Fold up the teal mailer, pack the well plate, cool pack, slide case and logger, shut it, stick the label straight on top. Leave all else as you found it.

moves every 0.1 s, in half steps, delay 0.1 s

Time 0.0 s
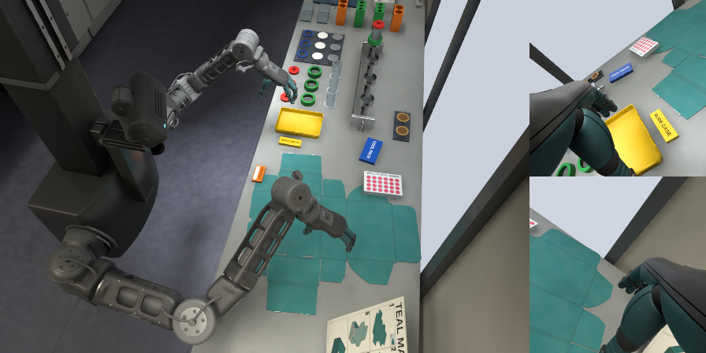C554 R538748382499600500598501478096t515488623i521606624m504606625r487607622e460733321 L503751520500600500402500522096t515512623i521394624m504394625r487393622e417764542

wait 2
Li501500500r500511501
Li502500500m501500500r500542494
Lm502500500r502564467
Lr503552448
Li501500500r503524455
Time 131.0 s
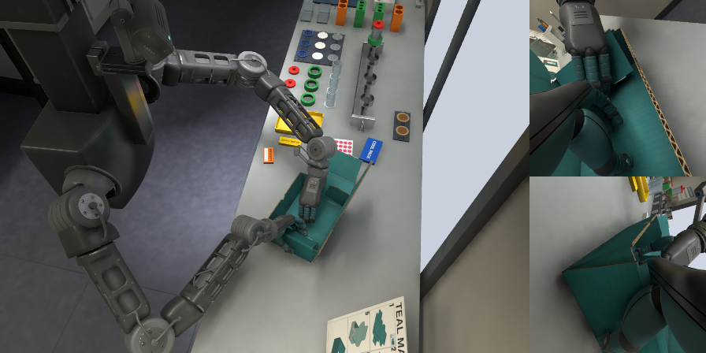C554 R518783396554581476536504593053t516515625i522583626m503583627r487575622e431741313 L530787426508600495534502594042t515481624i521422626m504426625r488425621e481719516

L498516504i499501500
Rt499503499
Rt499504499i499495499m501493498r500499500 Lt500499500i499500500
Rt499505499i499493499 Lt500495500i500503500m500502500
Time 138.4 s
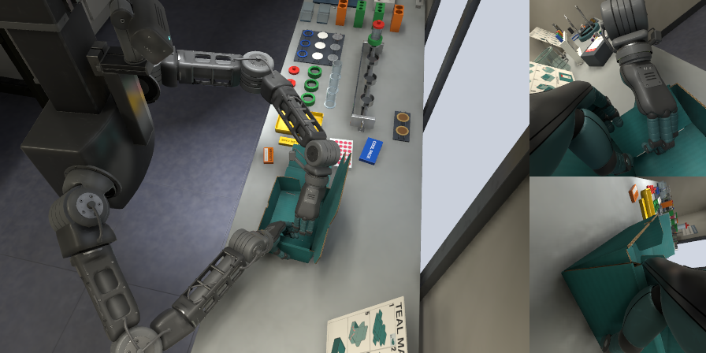C554 R512784392558581490513504599055t515514624i522585625m504583625r487579621e427733304 L523760399499600500528500596040t515481624i521426626m504426625r488425621e488706499

R500500500 L485516447
Rt500506500i500496500m500498500r500498500 L490510468
Rt500502500i500497500 L497504489
Rt500501500i500498500m500499500
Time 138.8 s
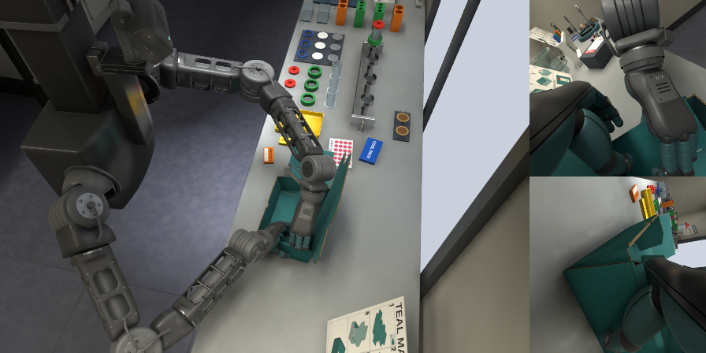C554 R512784392558581489513504599051t515518624i521585625m504582625r487579622e427733304 L520762390500600500528500596040t515481624i521426626m504426625r488425621e488708491

Rt499500500
Ri500499500
hold
Rt500500499
R503498499
hold
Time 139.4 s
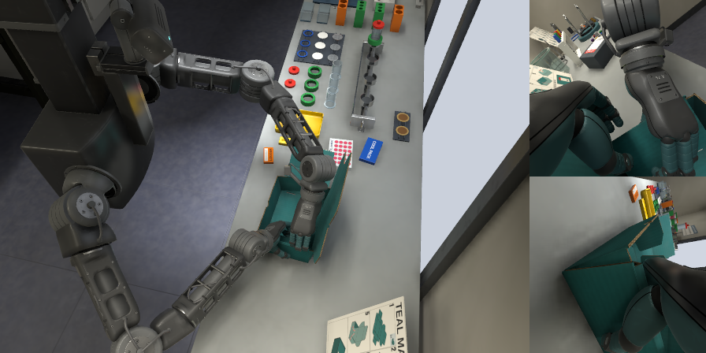C554 R512784392558581490513504599053t515516624i522585625m504582625r487578622e427733304 L520762390500600500528500596040t515481624i521426626m504426625r488425621e488708491

hold
Rt500500501
hold
L500506500
Rt500501500 L500516500
L498520499
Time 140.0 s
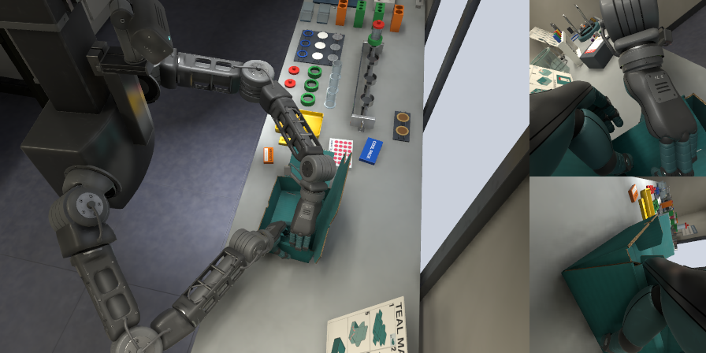C554 R513784392558581490512504599054t515515625i522585625m504582625r487578622e428733304 L520763390500600500528500596040t515481624i521426626m504426625r488425621e488708491

L498514499
L500508500
L502508501
L501510503
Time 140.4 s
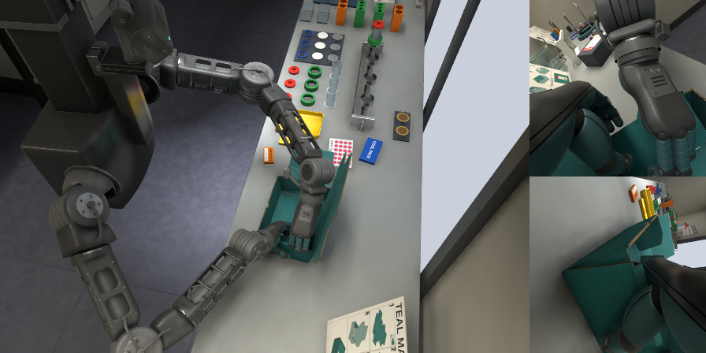C554 R513784392558581490512504599053t515515624i522585625m504582625r487578622e428733304 L520766390500600500528500596040t515481624i521426626m504426625r488425621e488710491

L501510503
L502510505
Rm501500500 L503512506
L503512508m500501500
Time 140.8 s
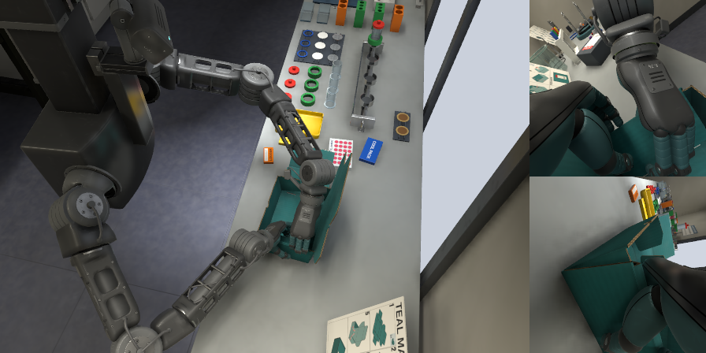C554 R513784392558581490512504599053t515515624i522585625m504582625r487578622e428733304 L520768391500600500528500596041t515481624i521425626m504425625r488425621e487711491

hold
Li500502500
Ri499498500 L500510504
Lm500502500
L500504504i500503499
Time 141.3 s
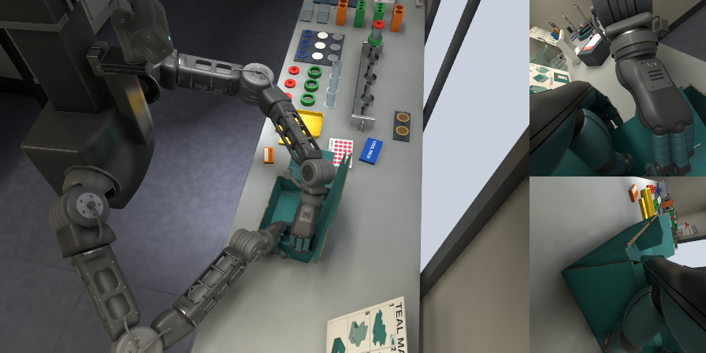C554 R513784392558581489513504599054t515516624i522586625m504583625r487578622e428733305 L521768391500600499528501596041t515480624i521424626m504425625r488425621e487711491

Rt500501500 L501496503e503486499
L500488500e504482497
Rt500502500 L499482497m500502500e502488496
L500484500m500502500
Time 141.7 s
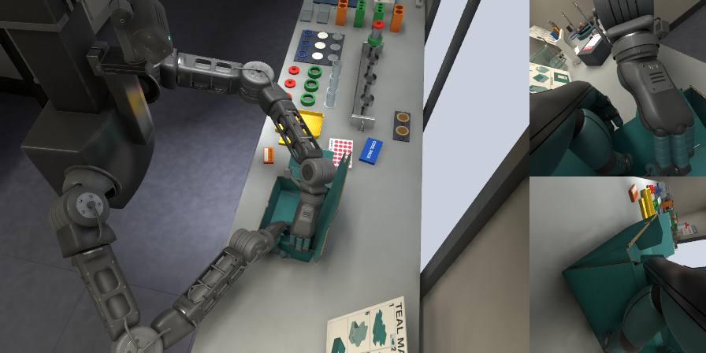C554 R513784392558581489513504599053t515516624i521586625m504583625r487578622e428733305 L520766391500600500528500596039t515480624i521426625m504426625r488425621e488709491

Rt500501500 L502492505i500499501m500499500
L503502508m500499500
L502506505
L500510500
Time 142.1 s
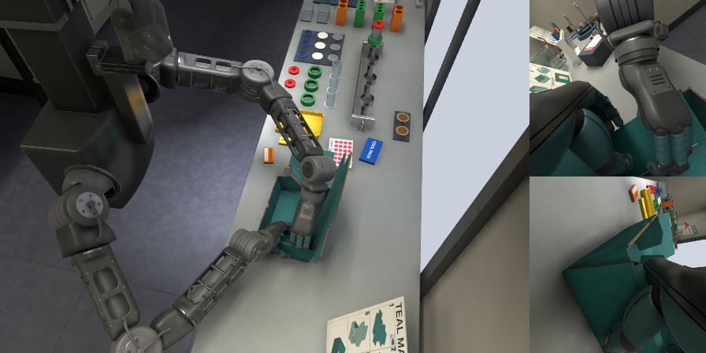C554 R513784392558581490513504599053t515516624i521585625m504583625r487578622e428732305 L521765392500600500528500596040t515480624i521426626m504426625r488425621e488709492

L500510500
Rt500499500 L499512502
L500516504
L502520505i500499500
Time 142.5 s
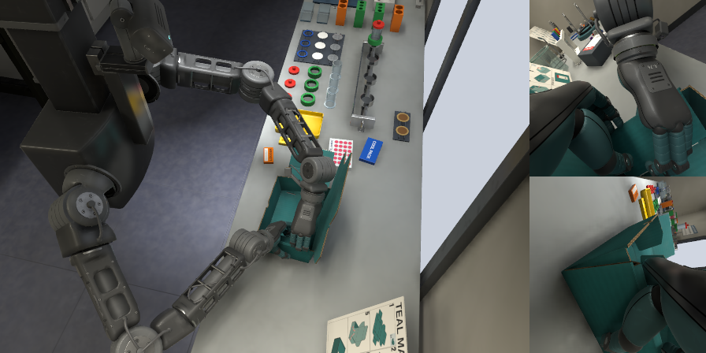C554 R513784392558581490513504599054t515516624i521586625m504583625r487578622e428732305 L521766392500600499528501596039t515481624i521426625m504427625r488425621e488709492

Rt500501500 L501526507
Rt500502500 L500528509m499498501
hold
Lm499497502
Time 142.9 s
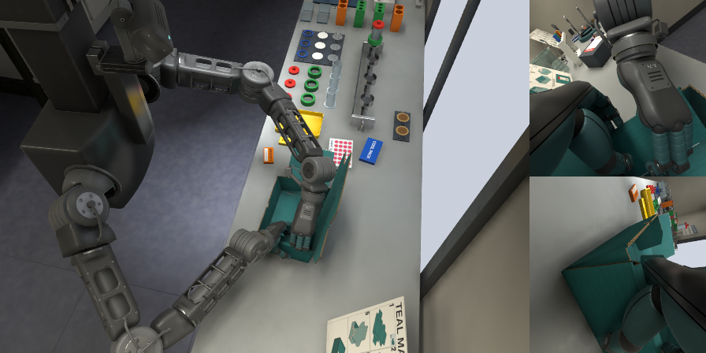C554 R513784392558581490512504599053t515516624i521586625m505583625r487578622e428732305 L521767392500600498529502596039t515481624i521427625m504427624r488425621e487710492

Li499498500
Rt500501500 Li499498501m499497503
Ri500499500 L501526507
R499500502t499500500i500499500
R498500504t500498500i500502500m500502500r500502500 Lm499496503
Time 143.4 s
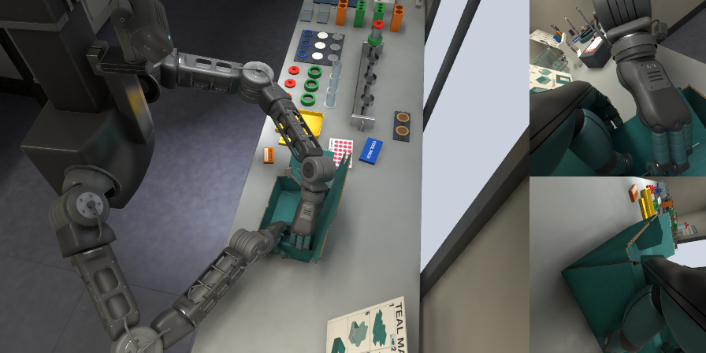C554 R513784392558581490512504599053t515516625i521586625m505583625r487578622e428732305 L521767392500600497529503596039t515481624i521427625m504427624r488425621e487711493

R499500506t500495500i500504500m500505500r500505500 Li500497501
R499500506t500490500i500507500m500507500r500511500 Lm499495503
R499500506t500489500m500507500r500509500
Rt500491500i499500500m500504500 Li500497500m499493504
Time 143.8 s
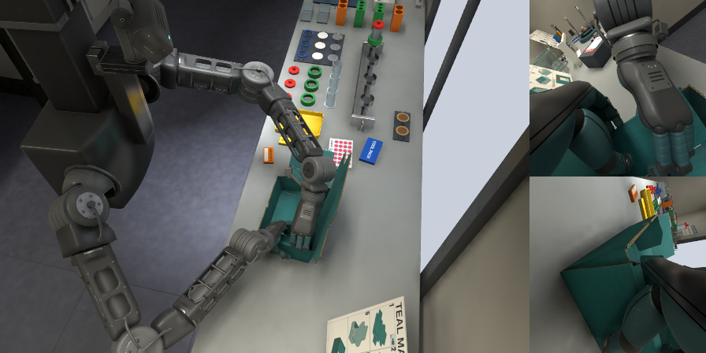C554 R513784392558581490512504599063t515511625i521590625m504587625r487583622e428733305 L521767392500600497529503596038t515481624i521426626m504428624r488425621e487711493

Rt501494499i500496500m500501500 L501524507
Rt500501500i500499500r500498500 Li500501499m499491505
Rt500512500i500497500m500497500 Li500502500m498490505
Rt500521500i500493501m500495500 Li500502500m498489505
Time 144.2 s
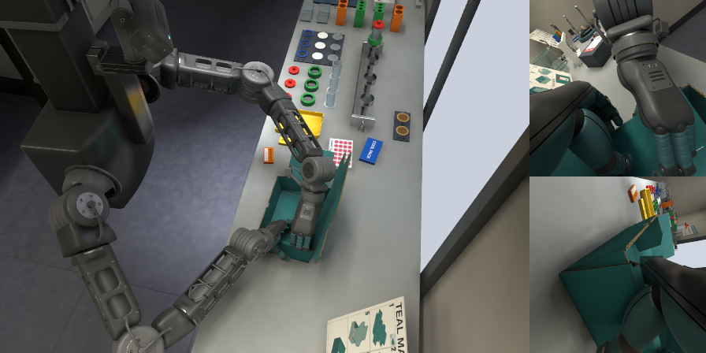C554 R513784393558581490512504599074t515502624i521591625m504591625r487588622e428733305 L521767392500600497529502596039t515481624i521424626m505429623r488425621e487711493

Rt501521499i499490501m500494500
Rt501507500i500494501m500496500 Lm498488506
R497500505t501505499i500493499m500495499r500495500 Lm498487506
Rt500501500i500496500m500497500
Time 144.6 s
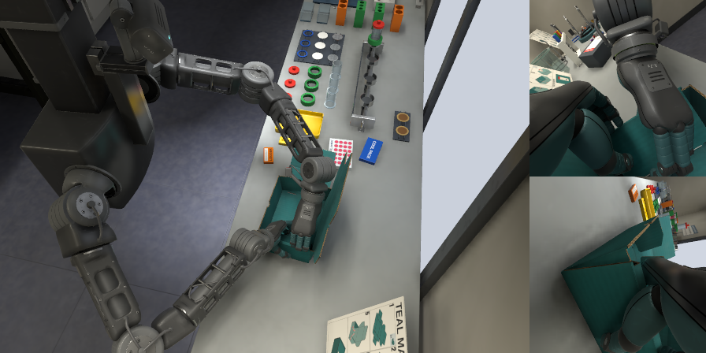C554 R513784392558581490512504599056t515516625i521587626m504586625r487587622e428733305 L521767392500600497529503596039t515481624i521425626m504428624r488425621e487711493

Rt500500499i500498500 Lm498487505
Rt500499500i499500500m500500501 Lm497487505
Rt500499500
Rm500501500 Lm497486505
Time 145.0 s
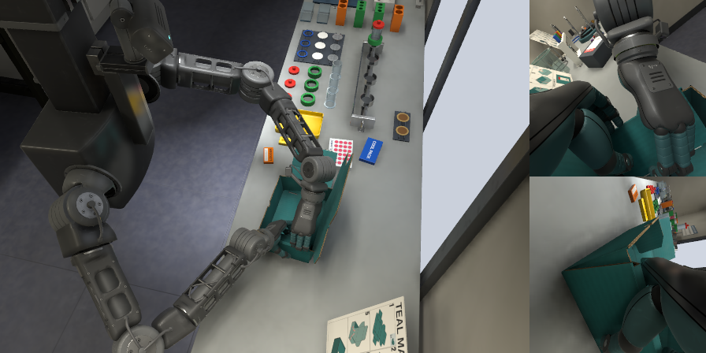C554 R513784393558581490512504599057t515513624i521586626m504584625r487582622e428733305 L521767392500600497529503596039t515481624i521425626m504427625r488425621e487711493

Rt500499500i500500499
Rt500499500
Rt500499500i500501500 Lm497485505
hold
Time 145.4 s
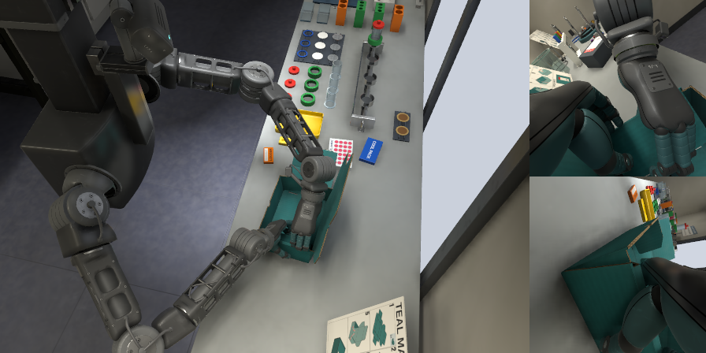C554 R513784393558581490512503599060t515511624i521587625m504586625r487582622e428733305 L521767392500600497529503596039t515481624i521425626m504427625r488425621e487711493

Lm497485504
hold
Lm496484504
R496502503498502499500
R495500506498512499500
R492498512499522502500
R490496515499526502500 Lm496484504
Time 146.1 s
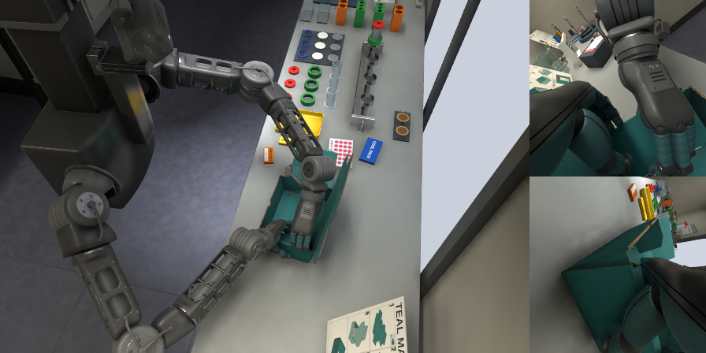C554 R513784394557581487517504598062t514510624i521588625m504586625r487582622e428735306 L521767392500600497529503596039t515481624i521426626m504427625r488425621e487711493

R490494515498526499500t501500500 Lm496483504
R492494512498518499500
R495492504 Lm498482505
R496492500
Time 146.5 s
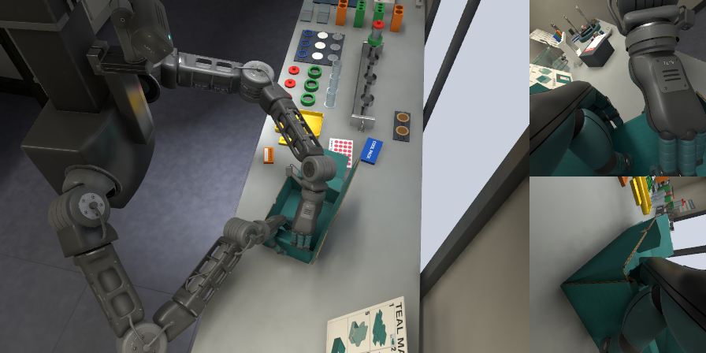C554 R511782395555581479530504595063t515510624i521589625m504586625r487582622e428739309 L521767392500600497529502596039t515481624i521426626m503427625r488425621e487711493

R497492501
R498494499
Lm498484504
hold
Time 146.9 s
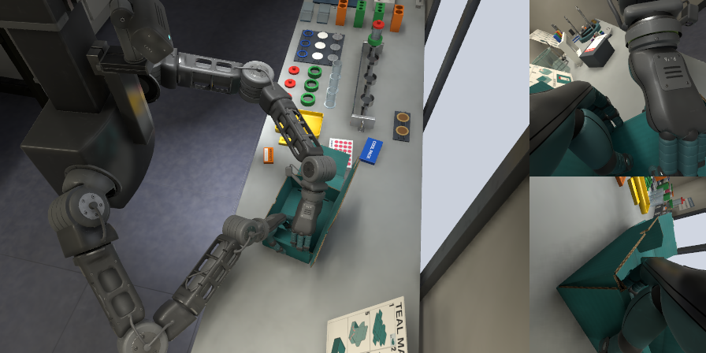C554 R511781396554581479531504595063t515510624i521589625m504585625r487582622e428739309 L521766392500600497529503596041t515481624i521425626m503423626r488425621e487711493

Rt499501500 Lm499486504
Rt499503500i500497500 Lm499487504
R496500498501500498500t500514499i500491500m500496499 Li500502499m499488504
R495500497503498499500t501528496i500483499m500492499
